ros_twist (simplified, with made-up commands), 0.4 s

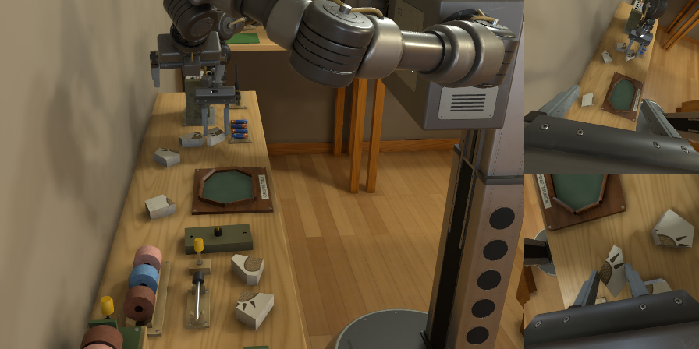R 571 -210 64, 0 34 -94, 100 1 0, 45. L 613 152 320, 11 -66 -74, -99 -17 1, 110. Camera 527 1277 646, -5 -90 -43, -100 6 0

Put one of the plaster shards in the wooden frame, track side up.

right_twist: {linear: {x: -0.016, y: 0.060, z: 0.006}, angular: {x: -0.01, y: 0.00, z: -0.69}}
right_gripper: {position: 0.035}
left_twist: {linear: {x: 0.000, y: 0.000, z: 0.000}, angular: {x: 0.00, y: 0.00, z: 0.00}}
left_gripper: {position: 0.110}
